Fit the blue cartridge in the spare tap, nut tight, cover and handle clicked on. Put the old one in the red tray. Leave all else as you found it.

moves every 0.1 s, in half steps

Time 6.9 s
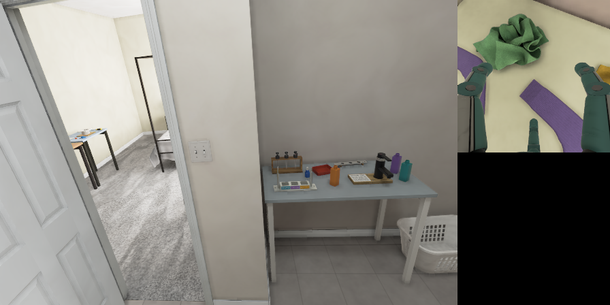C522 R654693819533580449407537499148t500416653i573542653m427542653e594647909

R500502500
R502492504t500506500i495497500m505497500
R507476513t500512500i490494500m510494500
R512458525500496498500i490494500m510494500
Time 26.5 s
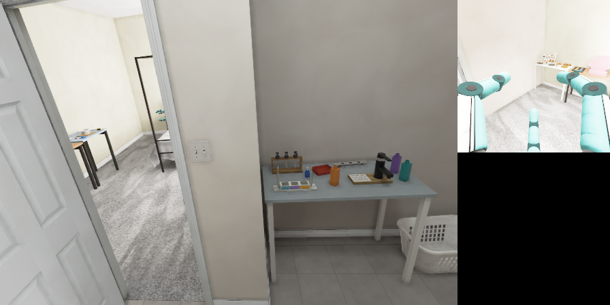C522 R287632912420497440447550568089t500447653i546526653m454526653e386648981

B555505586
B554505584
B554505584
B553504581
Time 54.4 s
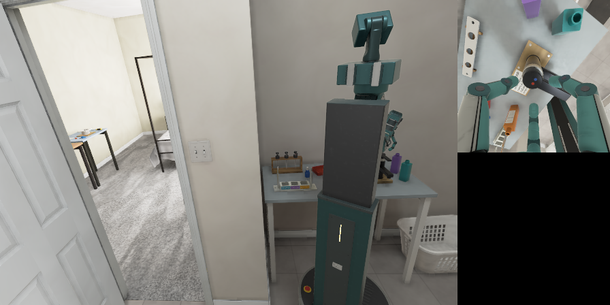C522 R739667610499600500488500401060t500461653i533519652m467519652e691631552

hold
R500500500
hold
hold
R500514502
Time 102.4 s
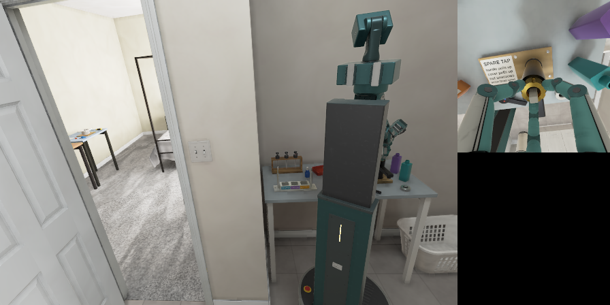C522 R739683611500600500577500436033t500475651i522512651m478513651e702619558

R500492498500472500500i468482479
R500490498t500525487m531483480
R500488498500500500500
hold
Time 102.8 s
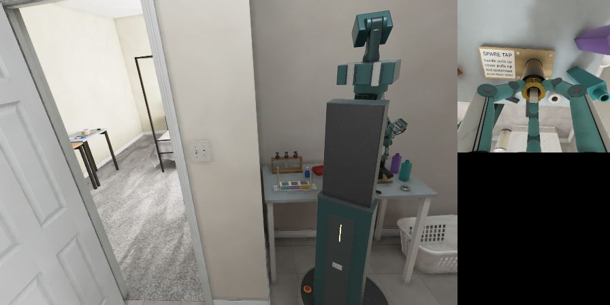C522 R739683611500600500584500446034t500475651i522512651m478513651e703617560

hold
R500494498
R500498498500500498500t500519491i476486486m524487487
R500500498500498498500t500507498i491495497m509495497
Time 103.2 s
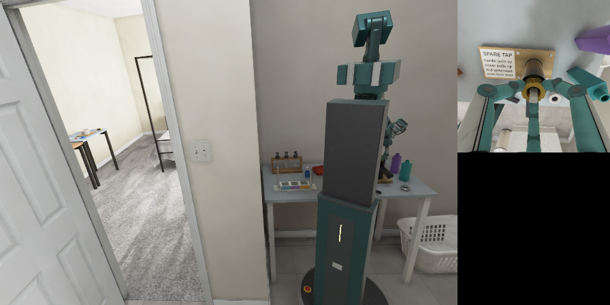C522 R739683611500600500584500446034t500475651i522512651m478513651e704616560

Rt500499500i501500500m499500500
Rt500499500
R500500498500508500500t500498500i501501500m499501500
R500500498500544500500t500498500i501501500m498501500
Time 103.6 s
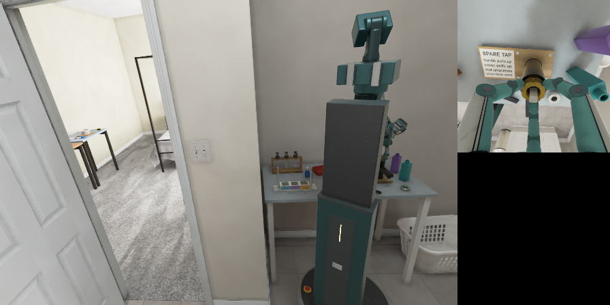C522 R739683611500600500583500445038t500472652i524514652m476514652e703617560

R500500498500582500500t500496500i505503500m496502500
R498500500500602500500t500495500m495503500
R498500500500606500500t500495500
R496500500500606500500t500498500i502501500
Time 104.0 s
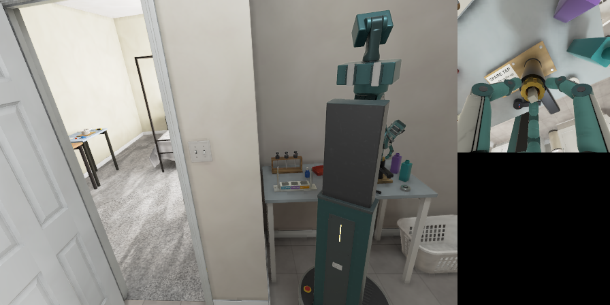C522 R740683610500600499531499405049t500466652i528516652m472516652e694629552

R498500500500606498500t500502500i498499500m502499500
R498500502500604498500t500504500i496498500
R498500502502598500500t500504500
R498500502502564500500t500504500i496498500m503498500
